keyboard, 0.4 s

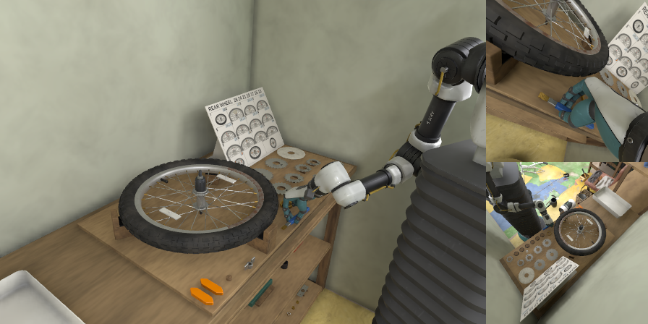R 193 668 929, 0 100 1, -76 -1 65, 9, tips 16 33 124, 24 57 126, 6 57 125, -10 43 56, -22 42 51. Base. Camera 1477, 2 45 89, 100 -4 0

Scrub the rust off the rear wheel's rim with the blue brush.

> z10 thumb -2 -25 6 index 2 17 3 middle 1 13 3
